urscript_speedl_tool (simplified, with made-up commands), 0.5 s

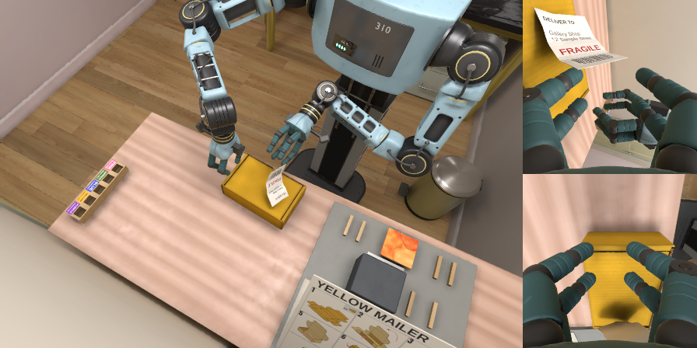R -100 777 457, -2 100 -3, 55 3 84, 31, tips 18 -24 131, 19 24 131, -19 24 131, -19 -24 131. L 48 732 456, -61 33 -72, -21 -94 -25, 51, tips 19 33 131, 19 -34 131, -19 -33 131, -19 33 131. Base. Camera 911, 0 88 48, 100 0 0

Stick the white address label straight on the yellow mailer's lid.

right: speedl(in_tool([-0.001, 0.001, -0.001, 0.00, 0.00, 0.00]), a=5)
right: rq_move(183)
right: set_thumb([0.000, 0.000, 0.000])
right: set_index([0.000, 0.000, 0.000])
right: set_middle([0.000, 0.000, 0.000])
right: set_ring([0.000, 0.000, 0.000])
left: speedl(in_tool([-0.020, 0.008, 0.022, 0.00, -0.03, 0.02]), a=5)
left: rq_move(137)
left: set_thumb([0.000, 0.000, 0.000])
left: set_index([0.000, 0.000, 0.000])
left: set_middle([0.000, 0.000, 0.000])
left: set_ring([0.000, 0.000, 0.000])
set_base([0.000, 0.000, 0.000])
